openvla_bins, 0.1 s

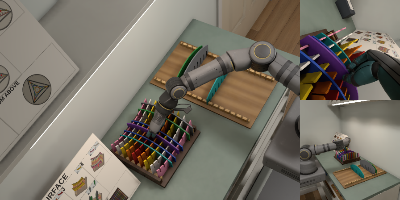R 13 125 1541, -17 45 88, -53 71 -47, 0, tips 13 33 104, 18 45 105, 4 46 105. Base. Camera 1453, -14 -55 -83

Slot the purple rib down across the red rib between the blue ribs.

128 129 130 128 128 128 0 128 128 128 128 128 128 128 128 128 128 128 128
